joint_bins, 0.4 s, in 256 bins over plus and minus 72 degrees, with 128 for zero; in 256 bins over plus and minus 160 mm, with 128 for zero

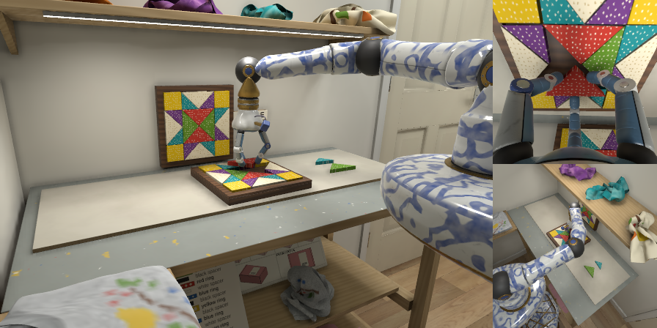R joints 11 83 79 73 -80 82 -2, 586 233 67, 0 0 -100, 46 89 0, 43, tips 0 -29 146, 26 14 146, -25 14 146. Torso joints 548. Base. Camera -238 679 339, 84 -45 -29, -47 -88 2

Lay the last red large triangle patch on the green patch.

128 128 128 128 128 128 128 50 128 128 128 128 128 128 128 128 128 128 128 128 128
